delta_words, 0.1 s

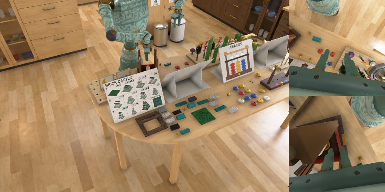R -2 1072 1599, 1 99 -10, -6 10 99, 18. L 275 880 1843, 0 100 0, 80 0 59, 40. Base. Camera 1209, -1 69 72, 100 2 0

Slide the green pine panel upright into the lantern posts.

R up 51 near 1 tipaway 4 tipleft 1 L right 0 B500500500
